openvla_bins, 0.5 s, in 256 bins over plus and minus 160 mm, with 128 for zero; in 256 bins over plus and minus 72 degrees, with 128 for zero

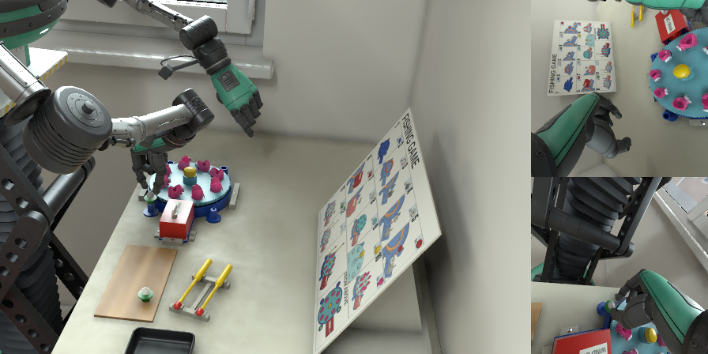R -235 17 1331, -5 86 51, -81 -33 48, 7, tips 15 31 124, 16 62 126, 6 43 74, -10 40 66, -22 39 60. L -48 -114 1436, 28 60 75, -47 -59 65, 25, tips 15 -19 124, 15 -74 126, 6 -44 74, -10 -40 66, -22 -39 60. Base. Camera 1549, 5 -86 -51

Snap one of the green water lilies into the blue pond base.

128 135 132 128 128 128 21 128 128 128 128 128 128 128 128 128 128 128 128 128 128 128 128 128 128 128 128 128 65 128 128 128 128 128 128 128 128 128 128 128 128 128 128 128 128 128 128
